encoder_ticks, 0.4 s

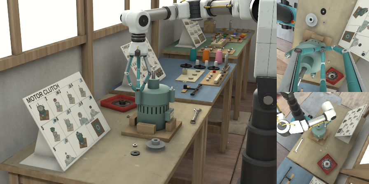R joints 83 40 -89 93 -96 87 -112, 528 -125 217, 0 0 -100, 97 -26 0, 15, tips 0 -15 200, 12 6 200, -11 7 200. Torso joints 406. Base. Camera 59 1417 696, 28 -91 -29, -96 -29 1
2996,2502,1037,3101,955,3034,772,15,0,-15,200,12,6,200,-11,7,200,406,0,0,2048

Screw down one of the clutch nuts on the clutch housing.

2977,2501,1064,3100,943,3048,1384,0,0,-3,195,-4,-2,193,4,-3,193,406,0,0,2048
